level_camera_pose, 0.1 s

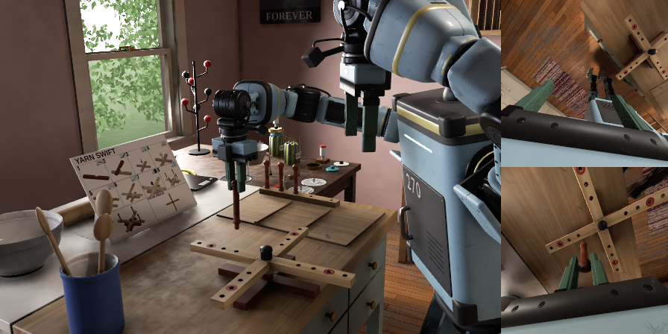R -47 384 1190, 1 100 1, 75 0 -66, 22. L 176 181 814, 0 100 0, -3 0 100, 110. Base. Camera 645, -1 27 96, 100 3 0
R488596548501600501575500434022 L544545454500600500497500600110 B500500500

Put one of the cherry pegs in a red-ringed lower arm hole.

R488596548501600500575499434000 B503505525
